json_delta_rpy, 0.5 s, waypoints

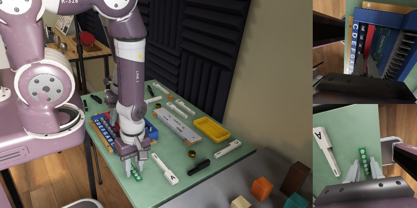R 244 -222 13, 1 -1 -100, -100 -1 -1, 32. L 282 -2 44, -22 0 -98, 98 0 -22, 13. Base. Camera 16 -668 541, 48 71 -50, 84 -54 5

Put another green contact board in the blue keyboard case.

{"right": {"position": {"x": -0.3, "y": 0.0, "z": 0.0}, "rotation": {"roll": -0.1, "pitch": 0.0, "yaw": 0.0}}, "left": {"position": {"x": -0.5, "y": -0.1, "z": -5.8}, "rotation": {"roll": -0.1, "pitch": 1.3, "yaw": 0.0}, "grip": 0.09}, "base": {"forward": 0.1, "left": 0.0, "turn_left": 0.0}}
